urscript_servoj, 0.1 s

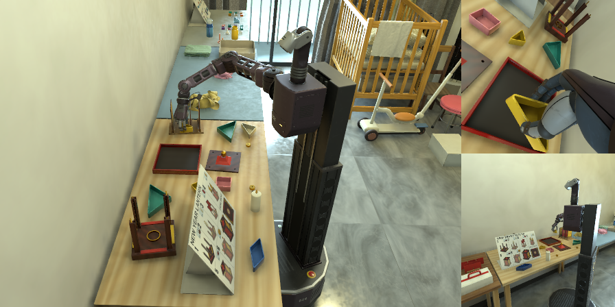R joints 86 79 -109 82 123 -53 -70, 421 -414 174, -8 -11 -99, 53 83 -14, 34, tips 13 13 105, 21 56 106, 5 63 105, -8 36 47, -18 35 43. Torso joints 734. Base. Camera 820 1214 1226, -30 -75 -59, -93 36 2
servoj([1.4926, 1.3813, -1.9106, 1.4289, 2.1386, -0.9259, -1.2279])
rq_move(146)
set_thumb([0.013, 0.013, 0.105])
set_index([0.021, 0.056, 0.106])
set_middle([0.005, 0.063, 0.105])
set_ring([-0.008, 0.036, 0.047])
set_little([-0.018, 0.035, 0.043])
set_torso([0.734])
set_base([0.000, 0.000, 0.0000])

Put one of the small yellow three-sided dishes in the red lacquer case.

servoj([1.3357, 1.3021, -1.8914, 1.2853, 2.2804, -0.9730, -1.6520])
rq_move(194)
set_thumb([0.014, 0.030, 0.102])
set_index([0.019, 0.047, 0.103])
set_middle([0.005, 0.056, 0.103])
set_little([-0.018, 0.034, 0.043])
